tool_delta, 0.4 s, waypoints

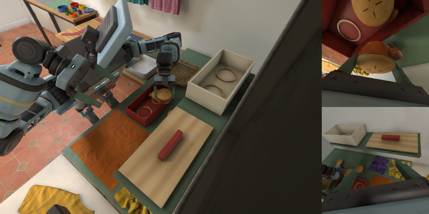R -174 367 368, 81 57 -13, -16 1 -99, 110. L 29 678 631, 0 86 -50, 100 0 1, 90. Base. Camera 817, 1 78 63, 100 -1 0

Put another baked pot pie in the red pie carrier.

R500500499 L486383526502500504497 B500500500
